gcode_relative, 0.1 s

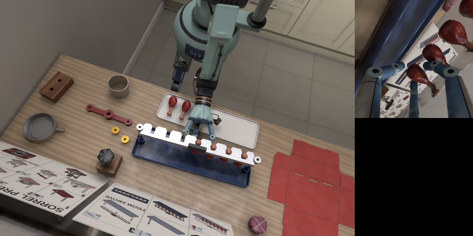R 571 89 75, 95 10 -30, 28 13 95, 46, tips 0 -31 147, 27 16 146, -27 16 147. Base. Camera 908 41 910, -46 -5 -89, -27 96 9

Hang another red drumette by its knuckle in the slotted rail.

G91 G1 X-6.4 Y-1.1 Z0.7 A-0.4 B1.0 C0.0 S45.8
